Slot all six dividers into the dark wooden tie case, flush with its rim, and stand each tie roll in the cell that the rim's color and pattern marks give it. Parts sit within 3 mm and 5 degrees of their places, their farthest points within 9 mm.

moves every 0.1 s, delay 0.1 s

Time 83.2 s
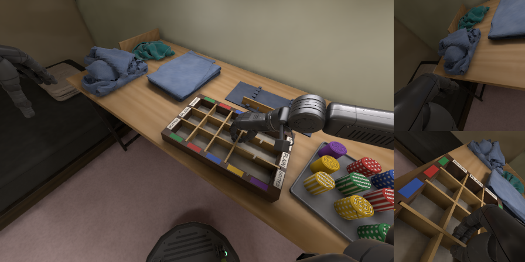C553 R539607325495600506416493554001t515539624i523555625m506555625r490543556l478542551e628546271 L408558319500600499519499402096t515512623i521394624m504394625r487393622l472396602e368548243 E489543

Rt501508498i499496499m500496499
Rt500501500i500500501m500499500
Rt500499500i500501500m500501500
Rt500499500i500502500m500502500
Rt500498499i500502499m500502499
Rt500498500i500503500m500503500
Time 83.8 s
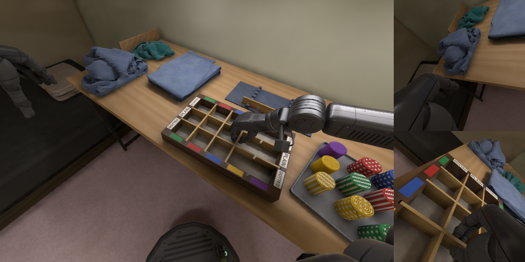C553 R539607324496600506416493554005t515537625i523557625m506557625r490543556l478542551e628546271 L408558319500600499519499402096t515512623i521394624m504394625r487393622l472396602e368548243 E489543

Rt500497500
Rr500499502l500499501
Rr500498506l500498505
Ri500501500r500499504l500498504
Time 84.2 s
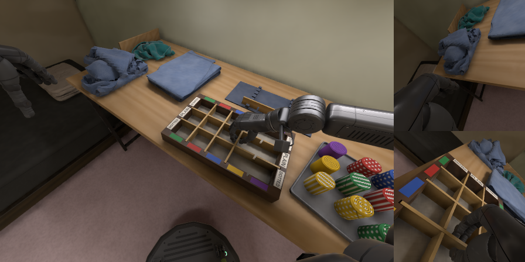C553 R539607324496600506416493554010t514534625i523559626m506560625r490542558l478541552e628546271 L408558319500600499519499402096t515512623i521394624m504394625r487393622l472396602e368548243 E489543

R500494499t501499500m500501500r500497504l500500505
R500485499r500498504l501499504
R501473501500502500500t500501500i500498500m500499500r500499505l501499504
R504463504500506500500m500498500
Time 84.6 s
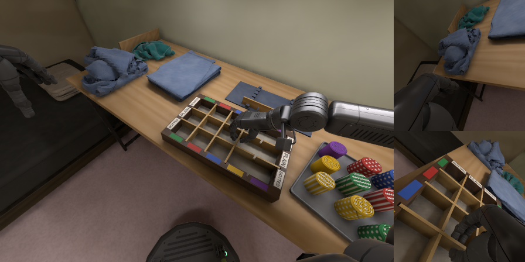C553 R539604324496600506416493554012t515534625i523560625m506560625r490539563l478539557e628546270 L408558319500600499519499402096t515512623i521394624m504394625r487393622l472396602e368548243 E489543

R508464508500511500500l500500502
R512475512500516500500t500501500
R515489514500519500500
R517496516501521501500
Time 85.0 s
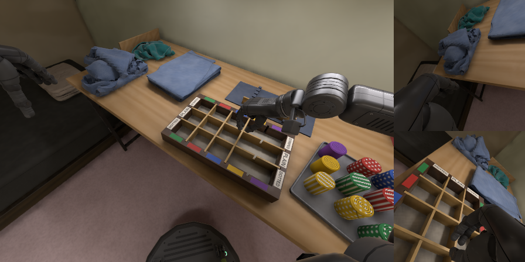C553 R543593329497600506428493569008t515535624i523558625m506558625r490540566l478539560e629545268 L408558319500600499519499402096t515512623i521394624m504394625r487393622l472396602e368548243 E489543

R516499516501521501500
R516499516500521501500
R516499516500521500500
R516499517501521500500e498495504
